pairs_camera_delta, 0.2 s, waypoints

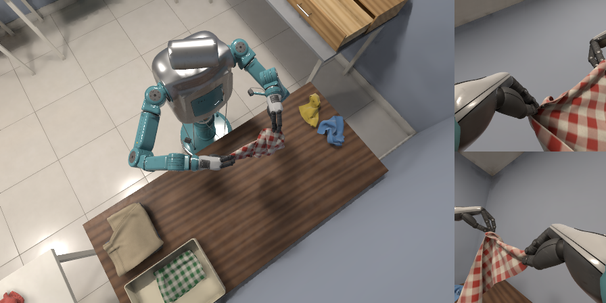R 18 28 1011, 78 -13 61, 62 25 -74, 0, tips 14 41 125, 22 47 125, 6 48 126. L 195 -89 1001, 12 92 36, -10 -35 93, 0, tips 11 -40 125, 21 -43 123, 5 -51 127. Base. Camera 1487, 0 -29 -96

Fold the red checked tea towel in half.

R: position x=+0 y=+0 z=+0 rotation rx=-0.1 ry=+0.0 rz=+0.0 thumb thumb_x=+4 thumb_y=+27 thumb_z=-12 index index_x=-4 index_y=-17 index_z=-8 middle middle_x=-2 middle_y=-11 middle_z=-6 | L: position x=+0 y=+0 z=+0 thumb thumb_x=+7 thumb_y=-30 thumb_z=-13 index index_x=-2 index_y=+12 index_z=-7 middle middle_x=-1 middle_y=+11 middle_z=-7 | base forward=+0 left=+0 turn_left=+0.0
